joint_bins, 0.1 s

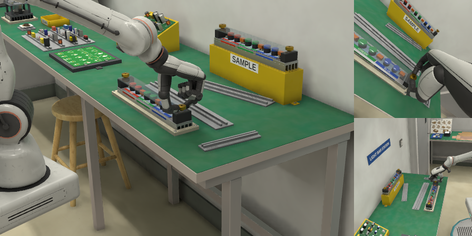R joints 37 -12 131 27 33 -64, 483 -215 59, 5 -5 -100, 99 -14 5, 8, tips 24 46 153, 25 86 156, 9 64 89, -14 60 79, -31 59 72. Torso joints 334. Base. Camera -588 -1281 688, 64 66 -39, 71 -71 -3

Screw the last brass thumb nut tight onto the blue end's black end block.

123 126 129 105 123 164 0 128 128 128 128 128 128 128 128 128 128 128 128 128 128 128 128 128 128 128
